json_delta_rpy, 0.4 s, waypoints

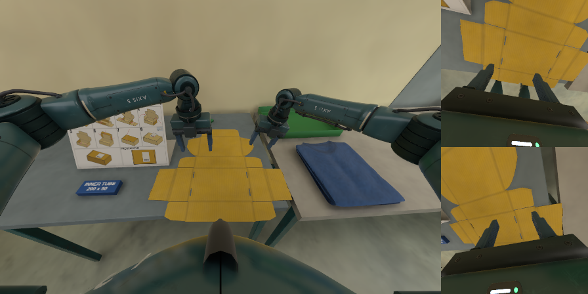R 570 -167 135, 5 24 -97, -6 -97 -24, 70. L 479 82 201, -1 -4 -100, 0 -100 4, 83. Base. Head 0 43. Camera 112 0 543, 73 0 -68, 0 -100 0

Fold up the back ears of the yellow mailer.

{"right": {"position": {"x": -0.8, "y": -6.5, "z": -92.4}, "rotation": {"roll": -9.0, "pitch": 3.2, "yaw": 4.2}, "grip": 0.72}, "left": {"position": {"x": 53.6, "y": 56.5, "z": -81.4}, "rotation": {"roll": -1.0, "pitch": 0.2, "yaw": -0.1}, "grip": 0.63}, "base": {"forward": 0.0, "left": 0.1, "turn_left": 0.0}}
